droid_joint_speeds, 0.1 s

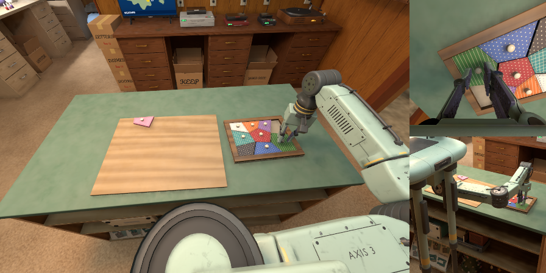R joints 93 91 -83 98 92 -97 25, 599 -367 50, 0 0 -100, 35 94 1, 25. Torso joints 621. Base. Head -5 51. Camera 232 -7 545, 63 -6 -78, -9 -100 0

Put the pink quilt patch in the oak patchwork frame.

[-0.11, 0.09, 0.16, 0.16, 0.15, -0.13, 0.37, 0.75, 0.000, 0.000, 0.000, 0.00, 0.00, 0.00]
